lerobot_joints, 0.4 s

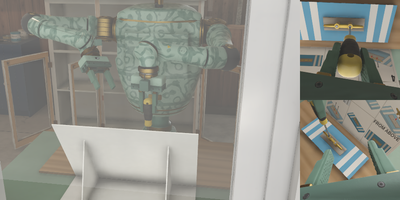R joints 113 65 -112 139 -135 47 -161, 434 -141 292, 55 52 -65, 79 -58 20, 60. L joints 87 13 -78 86 124 -124 -76, 479 26 229, 0 0 -100, 19 98 0, 32. Torso joints 375. Base. Camera 1629 220 681, -93 -15 -34, -16 99 0
{"right_j1.pos": 113.4, "right_j2.pos": 64.6, "right_j3.pos": -111.8, "right_j4.pos": 138.6, "right_j5.pos": -135.1, "right_j6.pos": 47.2, "right_j7.pos": -161.2, "right_grip.pos": 54, "left_j1.pos": 86.5, "left_j2.pos": 13.4, "left_j3.pos": -77.6, "left_j4.pos": 86.4, "left_j5.pos": 123.9, "left_j6.pos": -124.0, "left_j7.pos": -76.3, "left_grip.pos": 29, "t1.pos": 374.7, "forward.pos": 0.0, "left.pos": 0.0, "turn_left.pos": 0.0}

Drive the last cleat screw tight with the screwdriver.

{"right_j1.pos": 113.4, "right_j2.pos": 64.6, "right_j3.pos": -111.8, "right_j4.pos": 138.4, "right_j5.pos": -134.9, "right_j6.pos": 47.2, "right_j7.pos": -161.2, "right_grip.pos": 54, "left_j1.pos": 85.6, "left_j2.pos": 13.3, "left_j3.pos": -76.9, "left_j4.pos": 86.5, "left_j5.pos": 122.9, "left_j6.pos": -124.7, "left_j7.pos": -80.1, "left_grip.pos": 21, "t1.pos": 374.5, "forward.pos": 0.0, "left.pos": -0.1, "turn_left.pos": 0.0}
